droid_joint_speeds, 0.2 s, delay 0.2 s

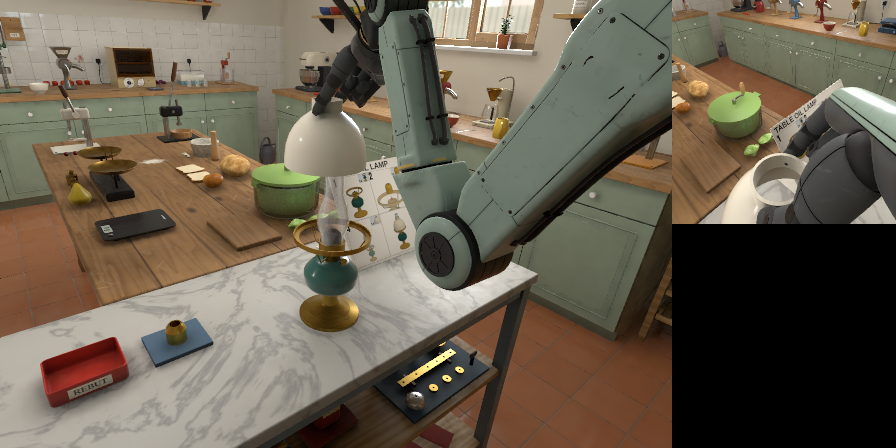R joints 0 23 133 -17 -107 60, 642 -32 495, 53 30 -79, 50 -87 0, 32, tips 19 21 149, 19 90 150, 8 54 76, -14 52 67. Torso joints 796. Camera -26 415 614, 74 -53 -41, -56 -82 4

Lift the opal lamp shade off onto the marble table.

[-0.39, -0.06, 0.11, 0.03, -0.03, -0.02, 0.86, 0.000, 0.000, 0.000, 0.000, 0.000, 0.000, 0.000, 0.000, 0.000, 0.000, 0.000, 0.000, 0.000]
